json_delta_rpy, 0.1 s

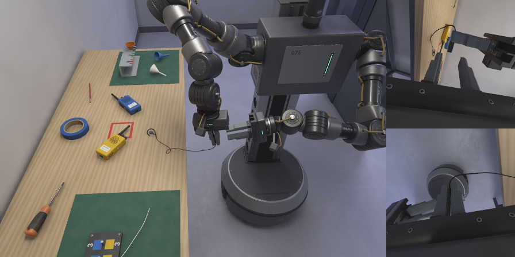R 412 -385 126, 1 20 -98, -15 -97 -20, 5. L 381 -332 131, -1 -98 -21, 0 -21 98, 30. Camera 1057 -476 820, -72 2 -70, 4 100 -2

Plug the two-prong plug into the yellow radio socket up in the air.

{"right": {"position": {"x": -1.2, "y": 2.6, "z": 1.0}, "rotation": {"roll": 0.1, "pitch": -0.4, "yaw": 2.3}, "grip": 0.00}, "left": {"position": {"x": 0.2, "y": -1.6, "z": -0.6}}}
